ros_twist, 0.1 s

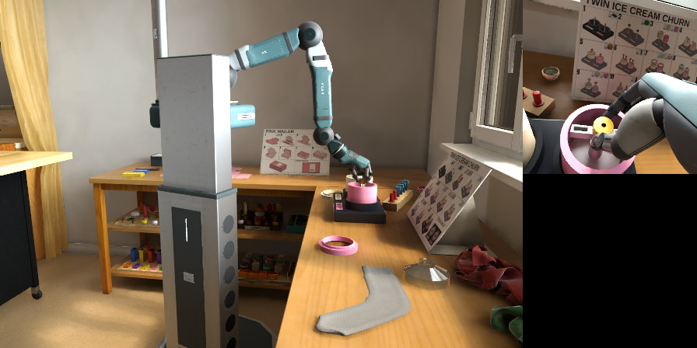R 347 -447 904, 47 -3 -88, -5 -100 1, 10, tips 14 30 123, 17 65 126, 7 45 63. Base. Camera -1168 -913 1224, 84 51 -19, 52 -86 -1

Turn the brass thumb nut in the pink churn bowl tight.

twist: {linear: {x: 0.000, y: 0.000, z: 0.000}, angular: {x: 0.00, y: 0.00, z: 0.00}}
gripper: {position: 0.017}
thumb: {thumb_x: -0.004, thumb_y: -0.058, thumb_z: 0.001}
index: {index_x: 0.000, index_y: 0.050, index_z: 0.002}
middle: {middle_x: 0.000, middle_y: -0.005, middle_z: 0.016}
cmd_vel: {linear: {x: 0.001, y: 0.000}, angular: {z: 0.01}}
